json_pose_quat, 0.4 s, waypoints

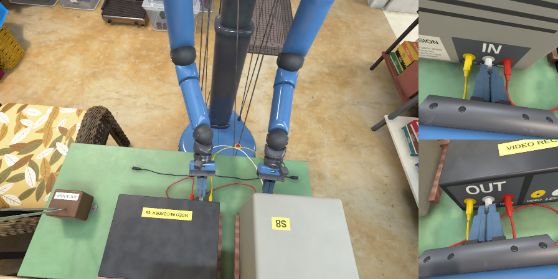R 573 -106 51, 82 3 -58, 4 -100 0, 5. L 573 144 51, 78 -7 -62, -8 -100 0, 6. Base. Camera 770 -111 872, -46 3 -89, -3 100 5
{"right": {"position": [0.573, -0.106, 0.051], "rotation": [0.006, -0.888, -0.017, -0.460], "gripper": 0.005}, "left": {"position": [0.573, 0.144, 0.051], "rotation": [0.019, 0.900, -0.037, 0.435], "gripper": 0.006}, "base": [0.000, 0.000, 0.000]}

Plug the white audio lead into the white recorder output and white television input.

{"right": {"position": [0.575, -0.105, 0.051], "rotation": [0.006, -0.888, -0.017, -0.459], "gripper": 0.000}, "left": {"position": [0.575, 0.144, 0.052], "rotation": [0.019, 0.899, -0.037, 0.436], "gripper": 0.000}, "base": [-0.001, 0.000, 0.000]}
